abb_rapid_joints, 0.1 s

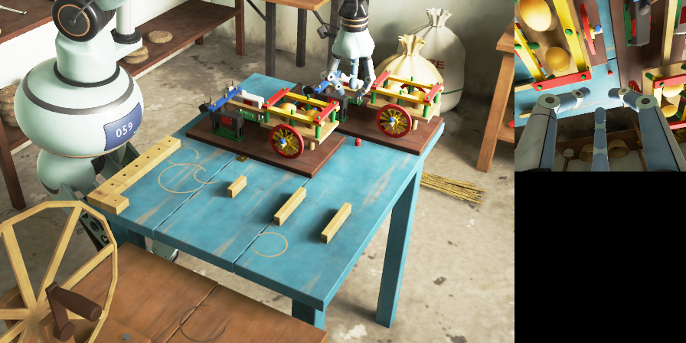R joints -17 40 63 -3 65 -28, 591 190 173, 4 2 -100, 69 72 4, 31, tips 0 -25 147, 19 11 147, -19 11 147. Torso joints 224. Base. Camera 1051 -1023 849, -41 70 -58, 86 51 -1
MoveAbsJ [-17.4,40.3,62.6,-2.5,65.4,-28.1], vmax, fine, tool0;
g_MoveTo 30.7;
Set_thumb [0.0,-25.4,146.7];
Set_index [19.5,11.2,146.9];
Set_middle [-19.2,11.1,146.8];
Set_torso [223.6];
Set_base [0.0,0.0,0.0];

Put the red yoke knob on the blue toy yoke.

MoveAbsJ [-18.2,42.2,59.1,-2.9,67.6,-34.3], vmax, fine, tool0;
g_MoveTo 3.2;
Set_thumb [0.0,-13.4,140.7];
Set_index [0.4,0.2,136.9];
Set_middle [-0.2,0.1,136.8];
